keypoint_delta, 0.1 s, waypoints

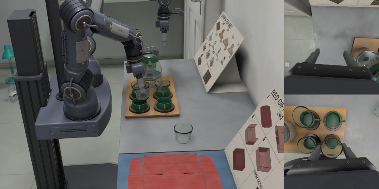R -31 750 1462, 14 99 2, 14 0 -99, 70. L 91 719 1914, 0 100 0, -3 -1 -100, 80. Base. Camera 871, -2 48 88, 100 3 0

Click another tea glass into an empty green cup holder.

R484517497502501489499501510 L499500499501500501502499501 B500501500
